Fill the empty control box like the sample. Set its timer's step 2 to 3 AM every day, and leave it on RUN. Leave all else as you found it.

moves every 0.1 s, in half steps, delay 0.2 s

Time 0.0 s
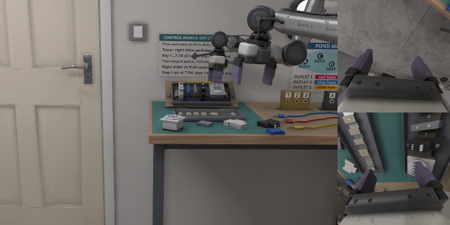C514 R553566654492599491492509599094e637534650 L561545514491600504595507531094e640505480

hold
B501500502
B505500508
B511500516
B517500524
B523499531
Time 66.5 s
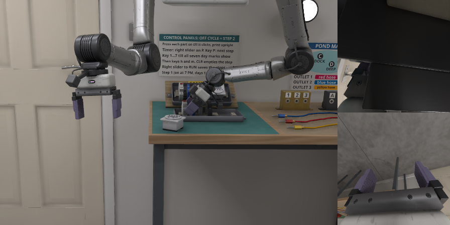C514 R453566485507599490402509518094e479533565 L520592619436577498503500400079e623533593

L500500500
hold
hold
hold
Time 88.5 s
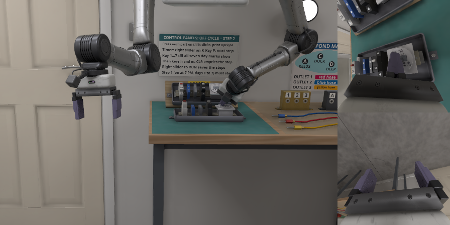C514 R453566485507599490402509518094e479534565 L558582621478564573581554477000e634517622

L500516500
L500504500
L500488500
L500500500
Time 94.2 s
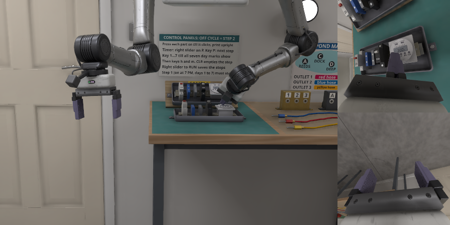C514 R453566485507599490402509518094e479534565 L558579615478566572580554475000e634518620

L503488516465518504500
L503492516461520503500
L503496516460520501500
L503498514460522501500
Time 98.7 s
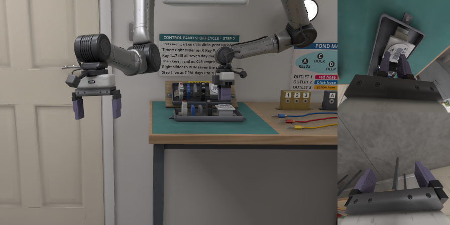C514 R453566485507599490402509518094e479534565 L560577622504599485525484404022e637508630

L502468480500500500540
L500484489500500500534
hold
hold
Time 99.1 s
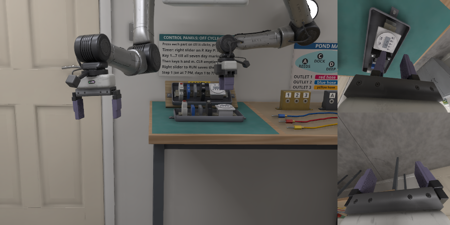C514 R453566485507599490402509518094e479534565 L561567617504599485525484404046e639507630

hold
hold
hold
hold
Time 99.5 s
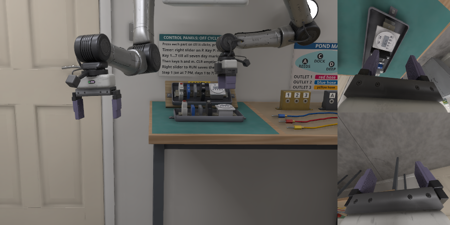C514 R453566485507599490402509518094e479534565 L561567616504599485525484404066e639507630

hold
hold
hold
hold
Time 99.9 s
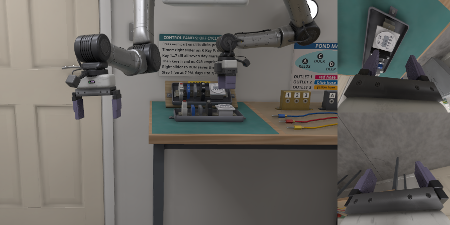C514 R453566485507599490402509518094e479534565 L560567616504599485525484404066e639507630

hold
hold
hold
hold
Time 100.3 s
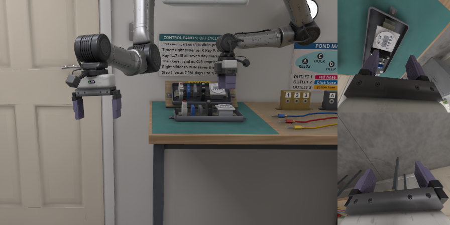C514 R453566485507599490402509518094e479534565 L560567616504599485525484404066e639507630

done
